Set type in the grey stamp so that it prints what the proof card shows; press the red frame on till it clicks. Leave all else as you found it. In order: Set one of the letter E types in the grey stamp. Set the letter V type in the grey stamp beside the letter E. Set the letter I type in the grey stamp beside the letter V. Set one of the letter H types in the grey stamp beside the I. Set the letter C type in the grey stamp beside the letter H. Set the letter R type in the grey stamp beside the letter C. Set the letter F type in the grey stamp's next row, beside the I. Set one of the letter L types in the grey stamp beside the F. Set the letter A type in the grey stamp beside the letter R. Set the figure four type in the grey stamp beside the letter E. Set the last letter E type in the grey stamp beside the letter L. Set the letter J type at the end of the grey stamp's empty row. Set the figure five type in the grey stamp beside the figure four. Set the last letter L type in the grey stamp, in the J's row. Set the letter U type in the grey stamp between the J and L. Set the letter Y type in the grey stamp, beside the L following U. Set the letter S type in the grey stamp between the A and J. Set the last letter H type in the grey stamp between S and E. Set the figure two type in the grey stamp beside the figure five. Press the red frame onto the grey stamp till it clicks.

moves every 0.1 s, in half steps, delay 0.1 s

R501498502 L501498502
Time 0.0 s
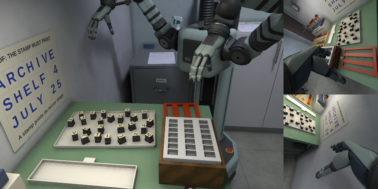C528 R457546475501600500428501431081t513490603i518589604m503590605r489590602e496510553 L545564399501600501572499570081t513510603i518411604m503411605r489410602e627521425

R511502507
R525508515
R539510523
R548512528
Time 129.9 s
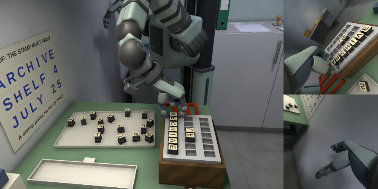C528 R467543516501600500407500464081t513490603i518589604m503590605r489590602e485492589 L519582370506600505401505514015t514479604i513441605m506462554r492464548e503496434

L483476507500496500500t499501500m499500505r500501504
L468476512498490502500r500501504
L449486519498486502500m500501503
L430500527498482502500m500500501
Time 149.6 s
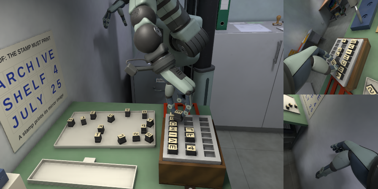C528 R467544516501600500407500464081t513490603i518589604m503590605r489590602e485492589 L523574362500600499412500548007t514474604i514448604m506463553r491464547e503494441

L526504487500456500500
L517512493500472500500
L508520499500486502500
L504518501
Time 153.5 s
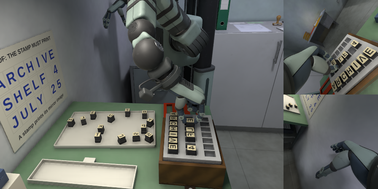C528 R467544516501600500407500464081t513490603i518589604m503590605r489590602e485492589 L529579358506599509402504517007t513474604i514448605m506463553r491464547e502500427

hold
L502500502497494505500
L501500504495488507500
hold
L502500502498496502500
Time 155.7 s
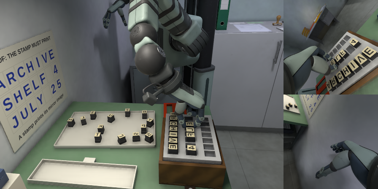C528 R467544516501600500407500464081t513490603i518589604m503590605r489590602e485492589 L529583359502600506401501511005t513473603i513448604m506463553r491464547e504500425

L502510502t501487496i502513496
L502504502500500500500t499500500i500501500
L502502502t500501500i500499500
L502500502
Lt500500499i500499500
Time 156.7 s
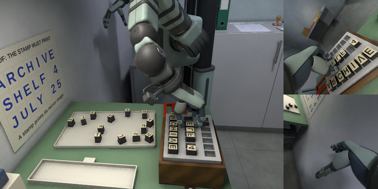C528 R467543516501600500407500464081t513490603i518589604m503590605r489590602e485492589 L529583359502600506401501511012t513478603i513443605m506463553r491464547e504499425

L479472508500490500500m500500505
L460472513498482500500r500501503
L435482520496472501500m500499502r500500502
L413496524496464501500
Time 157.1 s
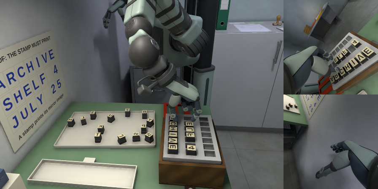C528 R468543516501600500407500464081t513490603i518589604m503590605r489590602e485492589 L524577360501600506400501504019t513483604i513439605m506464561r492466554e504498427

L399510528496458501500i500499500
L394522530496456501500
L394538530496456501500
L399552528498458500500
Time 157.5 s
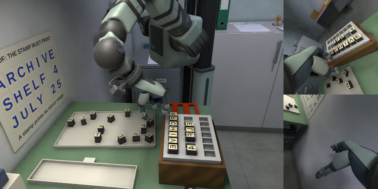C528 R467544516501600500407500464081t513490603i518589604m503590605r489590602e485492589 L506578365500600503402501479020t513484604i513438605m506463562r492466555e502502424

L417558525498464500500
L436556518498472500500
L459540511498482500500
L481524508498490502500
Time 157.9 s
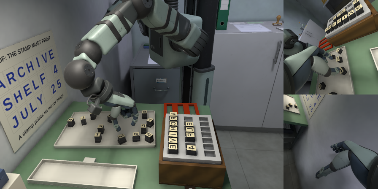C528 R467544516501600500407501464081t513490603i518589604m503590605r489590602e485492589 L484591370501600501414501450021t513484604i513438605m506463562r492466555e497513415

L495510505
hold
hold
hold
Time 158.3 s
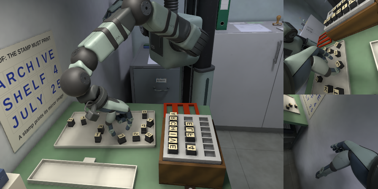C528 R467544516501600500407500464081t513490603i518589604m503590605r489590602e485492589 L481594371500600500416500446021t513484604i513438605m506463562r492466555e497516413

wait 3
L502508502500502500500t500496500i500502500
L502520502500504500500t500493500i500506500
L500526502t500490500i500509501
L500524502t500490500i501510501
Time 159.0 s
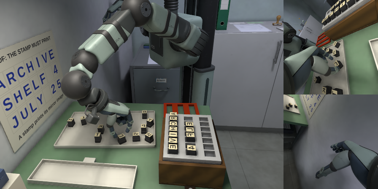C528 R467544516501600500407500464081t513490603i518589604m503590605r489590602e485492589 L482596371500600500415500447016t513480604i513440605m506463562r492466555e497517413

Lt500496500i500504500
L502504502t500500499i500503499
Lt500496499i500507498
Lt501491497i502510497m500500497r500500498
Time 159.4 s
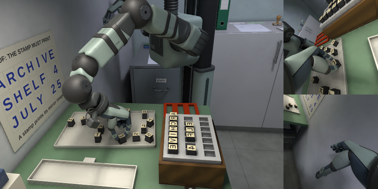C528 R468544516501600500407500464081t513490603i518589604m503590605r489590602e485492589 L481599371500600500415500447008t513475604i513447606m506463562r492466555e496518412

Lt501488497i502512497
L502498500r500500497
L502490500m500500497
L502476502i502512496r500500498
L506452501500502500500m500500497r500500498
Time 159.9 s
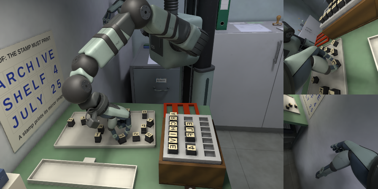C528 R467544516501600500407501464081t513490603i518589604m503590605r489590602e485492589 L481599371500600500415500447006t513474604i513448606m506463559r492466552e496518412

L514430501500504500500
L535416500500510498500i501511496m500500498r500500498
L555414498500518498500
L579428496500526500500m500500498r500500498
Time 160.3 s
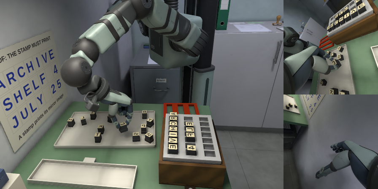C528 R467544516501600500407501464081t513490603i518589604m503590605r489590602e485492589 L485586371500600500413500451006t513474604i513448606m506463556r492466550e498511417

L599448494500532500500
L611470494500534500500
L613488494500536500500m500499499r500499499e515464550
L615496493500538498500e508476545
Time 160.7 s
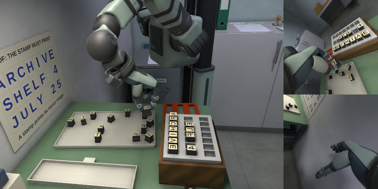C528 R468544516501600500407500464081t513490603i518589604m503590605r489590602e485492589 L504574370500600500404500471006t513474604i513448605m506463554r492466548e504498428

L613498494498538498500e507482537
L606498493498536500500
L597500495500532500500r499499499
L577502496500526498500
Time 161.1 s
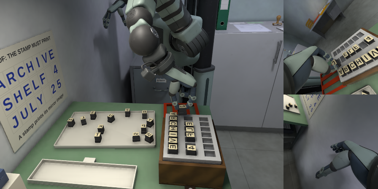C528 R467544516501600500407501464081t513490603i518589604m503590605r489590602e485492589 L528574368500600500400500499007t513474604i513448605m506462553r492465548e507493436

L552504497500518498500
L528512497
L512520500500504500500
L504520501
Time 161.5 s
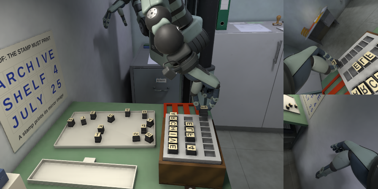C528 R467544516501600500407500464081t513490603i518589604m503590605r489590602e485492589 L540575367500600500401500513007t513474604i513448605m506462553r491464547e508492436

L502514502
hold
hold
hold
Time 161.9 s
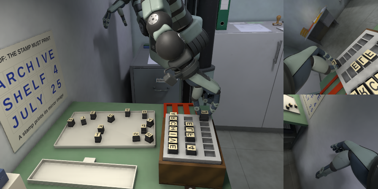C528 R467544516501600500407501464081t513490603i518589604m503590605r489590602e485492589 L540578367500600500401500514007t513474604i513448605m506462553r491464547e508492434

hold
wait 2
L502498500508500499500
L502498500513500496500
L502498498509500496500
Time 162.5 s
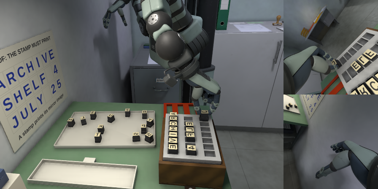C528 R467544516501600500407500464081t513490603i518589604m503590605r489590602e485492589 L540578367501600504401501514007t513474604i513448605m506462553r491464547e508493434

L500500500504500499500
L500502502
L503506504
L502508502
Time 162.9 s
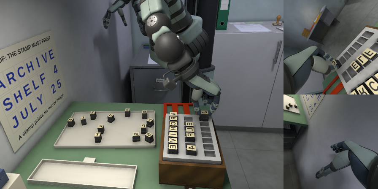C528 R467544516501600500407501464081t513490603i518589604m503590605r489590602e485492589 L540579367502600507401501513007t513474604i513448605m506462553r491464547e507494432

L502506502
L502506502
hold
hold
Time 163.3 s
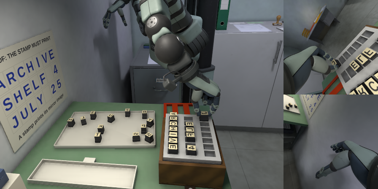C528 R467544516501600500407500464081t513490603i518589604m503590605r489590602e485492589 L540579367502600507401501513007t513474604i513448605m506462553r491464547e507494432

L502508502t501485495i502512496
L502510502t502477490i504520491r500500501
L502514502t503472488i505525489
L502516502t503473488i505525488
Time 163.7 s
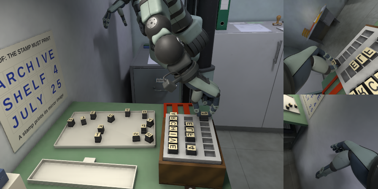C528 R467544516501600500407500464081t513490603i518589604m503590605r489590602e485492589 L540580367502600507401501513006t513474604i513448605m506462553r491464547e507494431

L502518502
L502518502r500500499
L503516504
L503518504
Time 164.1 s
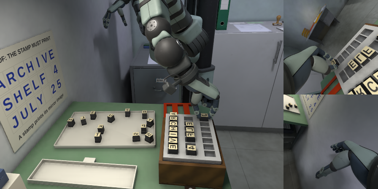C528 R467544516501600500407500464081t513490603i518589604m503590605r489590602e485492589 L540582367502600506401501513005t513473604i513448605m506462553r491464547e507494430

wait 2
L502510502502500500500t502480493i504520492
L502504500500500500500t500493498i501507498
L502504500t499500500i499500500
L500502500t499500500
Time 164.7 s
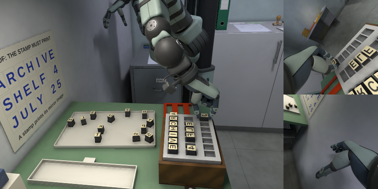C528 R467544516501600500407500464081t513490603i518589604m503590605r489590602e485492589 L540581368503600506401502513006t514473604i516448605m506462553r491464547e507494431

Lt500501500i499500500
L502500502i499500500
L500492502t500503499i499498499
L494482503t500507500i500493499m500501502r500501502
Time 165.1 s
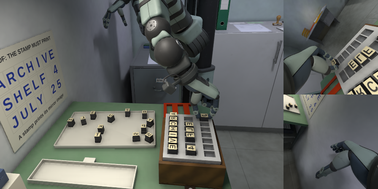C528 R467544516501600500407500464081t513490603i518589604m503590605r489590602e485492589 L540581367502600506401502513009t513475604i513446606m506462553r491464547e507494431

L480476504498498500500t500509500i500491499m500501503r500501504
L463476507498494500500t500506501i500493500m500500505r500501504
L437486509498492500500i500498501m500500505r501501505
L417496511496492501500m499500505r501501504
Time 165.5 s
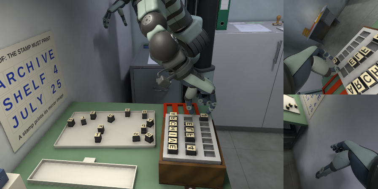C528 R468543516501600500407500464081t513490603i518589604m503590605r489590602e485492589 L536577368502600505401501511020t513483604i513437605m506463556r491465550e506494434

L403500512496490501500m499501504r500501504
L395502513496488503500i500501500
L395512513496488503500
L399524512496488503500
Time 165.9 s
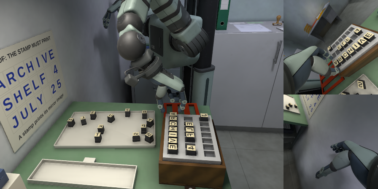C528 R467544516501600500407500464081t513490603i518589604m503590605r489590602e485492589 L515577370501600502400501504021t513484605i513437606m505464562r491467555e503496436

L413542512498490502500
L430554509498492502500
L454558506498494500500
L474552503
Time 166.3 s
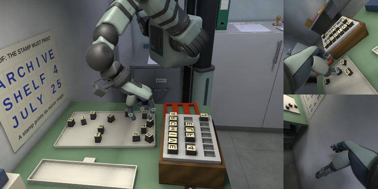C528 R467544516501600500407500464081t513490603i518589604m503590605r489590602e485492589 L496585372500600500400500496020t513484605i513438606m505464562r491467555e498502431

L490536502
L500522500500500502500
L502510502
hold
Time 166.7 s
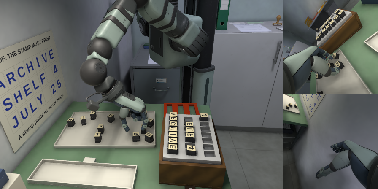C528 R467544516501600500407500464081t513490603i518589604m503590605r489590602e485492589 L492594372500600500400500495020t513484605i513438606m505464562r491467555e496506427

hold
hold
Lt500499500i500502500
Lt500493499i500507499
Lt500498500i500502500
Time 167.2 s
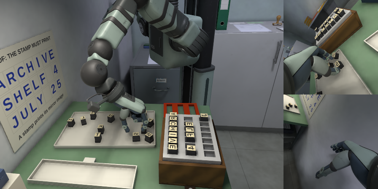C528 R467544516501600500407500464081t513490603i518589604m503590605r489590602e485492589 L492594372500600500400500495019t513483605i513439606m505464562r491467555e496506427

Lt500495499i500505499
Lt500501500i500499500
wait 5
L502508502500498500500
L503518504498496500500
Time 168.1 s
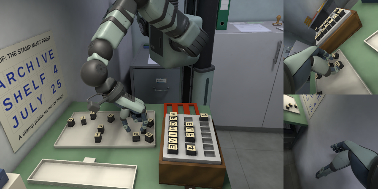C528 R467544516501600500407500464081t513490603i518589604m503590605r489590602e485492589 L492594372500600500400500495016t513481604i513441605m505464562r491467555e496506427

L502524502
L502522502
L502512502
hold
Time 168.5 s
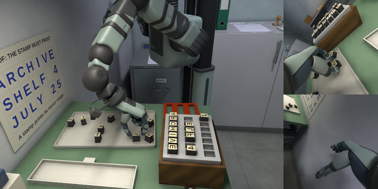C528 R467544516501600500407500464081t513490603i518589604m503590605r489590602e485492589 L492599373500600499400500493016t513481604i513441605m505464562r491467555e495508425

hold
Lt500499500i500501500
Lt500495500i500504500
Lt500492500i500508500
Lt500497500i500504500
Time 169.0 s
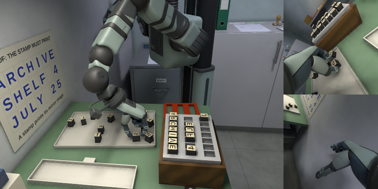C528 R467544516501600500407500464081t513490603i518589604m503590605r489590602e485492589 L493599373500600499400500493012t513478604i513443605m505464562r491467555e495508425

Lt500496499i500505499m500500499r500500499
L502500502502500500500t501492498i501508498m500500497r500500498
Lt501489497i501510497r500500497
L502498500m500500497
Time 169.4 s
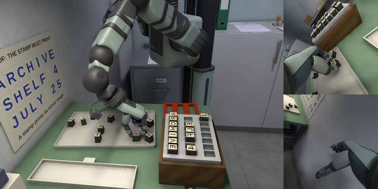C528 R467544516501600500407500464081t513490603i518589604m503590605r489590602e485492589 L493599373500600500400500493006t513474604i513447605m505464560r491467554e495508425

L500488500t500489497i501510497m500500497r500500498
L502474500500502502500r500500498
L506450499498508502500m500500497r500500498
L510430498500516500500
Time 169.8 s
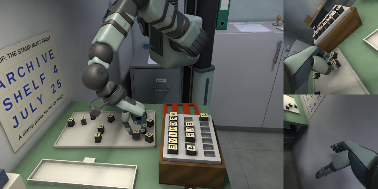C528 R467544516501600500407501464081t513490603i518589604m503590605r489590602e485492589 L493596372500600500400500494006t512474604i513447605m505464557r491467551e496507426

L515418491500530498500m500500498r500499498e501472559
L521418484500544498500e500474569
L527436479500558500500m500499498r500499498
L532458476500568500500
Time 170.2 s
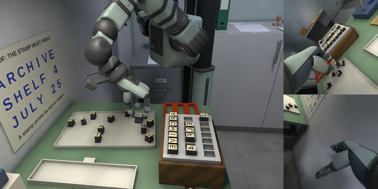C528 R467544516501600500407500464081t513490603i518589604m503590605r489590602e485492589 L496579370500600500402500520006t512474604i513447605m505463554r491466549e497501437

L534480474498572500500
L534492474498572500500t502490497r500499499
L533498472500572500500
L533500472500572498500
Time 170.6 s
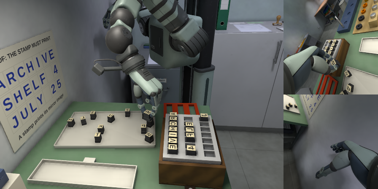C528 R467544516501600500407500464081t513490603i518589604m503590605r489590602e485492589 L503575364500600500426500567006t513474604i513447605m505463553r491465548e500496447

L534500474498572500500
L534498474498574500500
L533498472498574500500e543474468
L533498472498572500500
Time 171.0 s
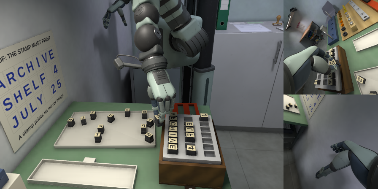C528 R467544516501600500407501464081t513490603i518589604m503590605r489590602e485492589 L510576358500600500471500596006t513474604i513447605m505463553r491464547e506491445

L533498472500572500500
L536498473500574498500
L536498473498574498500e565492431
L534498474498572500500e542510427
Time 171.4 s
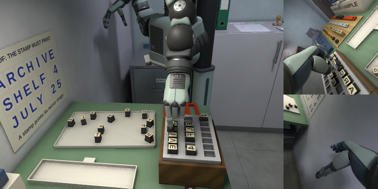C528 R467544516501600500407500464081t513490603i518589604m503590605r489590602e485492589 L517576352500600500525500597006t513474604i513447605m505463553r491464547e521486434

L532498474498572498500e536522420
L532498474500574498500e552524417
L534498474500574500500t500490497e558532414
L536498475498574500500e558542416
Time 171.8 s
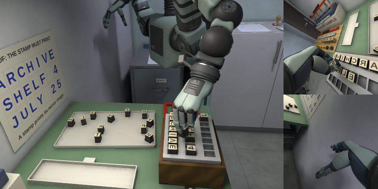C528 R467544516501600500407501464081t513490603i518589604m503590605r489590602e485492589 L523576346500600500571500571006t513474604i513447605m505463553r491464547e530489418

L534498475498574500500e567546423
L532498476500572500500
L533498478500570500500
L531498478500566498500
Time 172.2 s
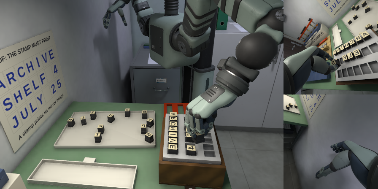C528 R468543515501600500407500464081t513490603i518589604m503590605r489590602e485492589 L531576340500600500597500524006t513474604i513447605m505463553r491464547e545498401

L525500481500552498500e582564459
L520502486498536500500
L511508494498520500500
L504518501500508500500
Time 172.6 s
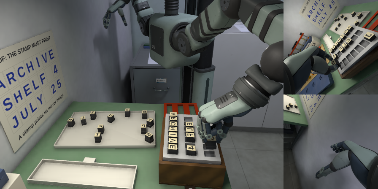C528 R468543515501600500407500464081t513490603i518589604m503590605r489590602e485492589 L535576336500600500600500491006t513474604i513447605m505463553r491464547e562511392

L500518502
L500512502500500500500
L500506502
hold
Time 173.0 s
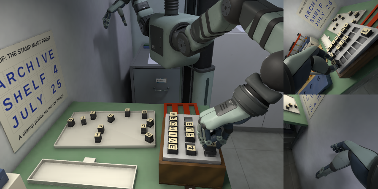C528 R467544516501600500407501464081t513490603i518589604m503590605r489590602e485492589 L535580336500600500599500487006t513474604i513447605m505463553r491464547e562515390

hold
hold
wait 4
L500498500510502500500
L502500498516502501500e535580469
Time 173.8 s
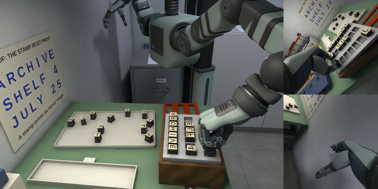C528 R467544516501600500407500464081t513490603i518589604m503590605r489590602e485492589 L535580336500600501599500487006t513474604i513447605m505463553r491464547e562515390

L506504497513498502500
hold
L499498506
L497502507
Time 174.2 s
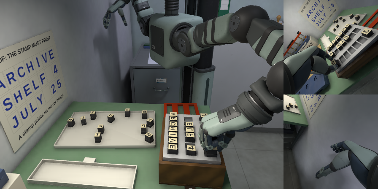C528 R468543515501600500407500464081t513490603i518589604m503590605r489590602e485492589 L535581335499600509599502488006t513474604i513447605m505463553r491464547e567525386

L499506504500502500500
L502508502
hold
Le503492504
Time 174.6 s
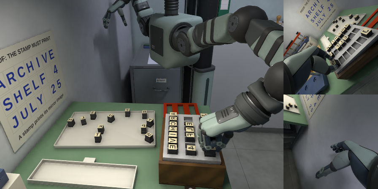C528 R468543516501600500407500464081t513490603i518589604m503590605r489590602e485492589 L535582336499600509599502487006t513473604i513447605m505463553r491464547e567526386

hold
L503502504
hold
hold
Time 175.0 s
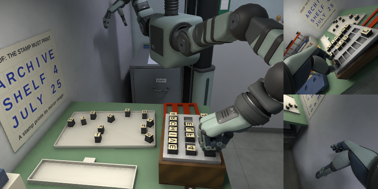C528 R467544516501600500407500464081t513490603i518589604m503590605r489590602e485492589 L535582336499600509599502487006t512473604i513447605m505463553r491464547e567525386

L503504504t501488496i502513495
L503508504t502479492i504521491
L503512504t503475489i505525488
L502514502
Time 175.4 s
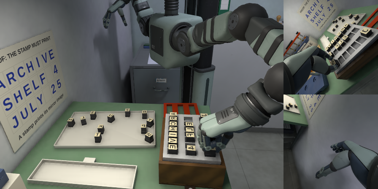C528 R468544516501600500407500464081t513490603i518589604m503590605r489590602e485492589 L535583336499600509599502487005t512473604i513448605m505463553r491464547e567524386

L502516502
L503520504
L503518504e496492503
L502514502e501492504
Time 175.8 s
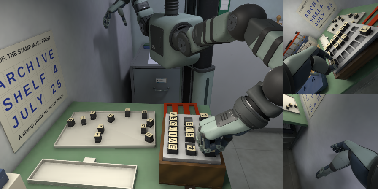C528 R468543516501600500407500464081t513490603i518589604m503590605r489590602e485492589 L535584336499600508599502487005t512472603i513448605m505463553r491464547e566525386

Le500500502
hold
hold
hold
L502508502500500500500t501487496i502513496
